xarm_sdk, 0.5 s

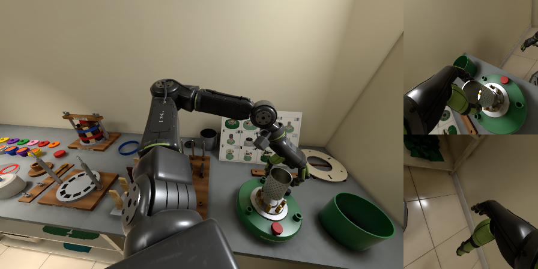R 224 -325 511, -10 -20 -97, 99 7 -12, 96, tips 15 -12 123, 21 106 124, 4 106 125, -13 107 122, -28 104 102. L 404 232 1077, 2 0 -100, -60 80 -2, 59, tips 15 -6 124, 24 -79 126, 6 -81 125, -10 -43 56, -22 -41 51. Base. Head 66 35. Camera 56 82 1438, 33 75 -57, 92 -40 0
right.set_servo_cartesian([223.9, -324.7, 511.0, -173.1, 11.0, 95.5])
right.set_gripper_position(850)
right.move_thumb(15.0, -12.1, 123.1)
right.move_index(21.1, 105.7, 124.2)
right.move_middle(4.0, 106.4, 125.3)
right.move_ring(-12.5, 106.7, 121.6)
right.move_little(-28.2, 104.4, 102.2)
left.set_servo_cartesian([403.6, 232.2, 1076.6, -179.1, 0.9, -143.1])
left.set_gripper_position(522)
left.move_thumb(15.4, -5.7, 124.5)
left.move_index(23.9, -78.9, 125.6)
left.move_middle(6.3, -80.5, 124.8)
left.move_ring(-10.0, -43.1, 55.9)
left.move_little(-21.8, -41.3, 50.8)
base.move(0.0, 0.0, 0.0)
head.move(66.3, 34.9)

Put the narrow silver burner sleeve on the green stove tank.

right.set_servo_cartesian([223.8, -324.6, 511.1, -173.1, 11.0, 95.5])
right.move_thumb(14.9, -12.0, 123.1)
right.move_index(21.1, 105.6, 124.3)
right.move_ring(-12.6, 106.7, 121.6)
left.set_servo_cartesian([403.8, 227.7, 1060.2, -179.9, 0.3, -143.2])
left.set_gripper_position(390)
left.move_thumb(16.7, -22.8, 123.5)
left.move_index(22.8, -67.8, 124.3)
left.move_middle(6.2, -73.8, 123.7)
left.move_ring(-10.3, -42.5, 56.1)
left.move_little(-21.3, -40.9, 51.1)
base.move(0.0, -0.3, 0.0)
